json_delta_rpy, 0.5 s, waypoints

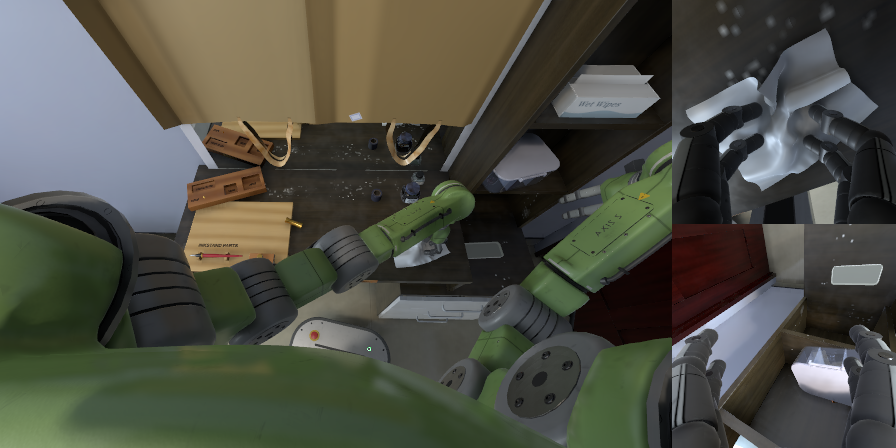R 512 -505 294, 39 -39 -84, -11 88 -46, 126, tips 18 -74 147, 18 74 147, -18 74 147, -18 -74 147. L 461 -180 15, 0 0 -100, -31 -95 0, 45, tips 18 32 146, 18 -29 146, -18 -29 146, -18 29 146. Base. Camera 95 11 775, 44 10 -89, 22 -98 0

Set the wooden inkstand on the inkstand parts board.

{"right": {"position": {"x": -0.2, "y": 0.4, "z": 0.3}}, "left": {"position": {"x": 1.7, "y": 4.2, "z": 35.4}, "rotation": {"roll": -0.2, "pitch": -0.4, "yaw": -0.1}, "grip": 0.64, "thumb": {"thumb_x": 0.0, "thumb_y": 19.0, "thumb_z": 0.3}, "index": {"index_x": 0.0, "index_y": -21.3, "index_z": 0.4}, "middle": {"middle_x": 0.0, "middle_y": -21.4, "middle_z": 0.3}, "ring": {"ring_x": 0.0, "ring_y": 21.3, "ring_z": 0.3}}, "base": {"forward": -0.1, "left": -0.4, "turn_left": 0.0}}
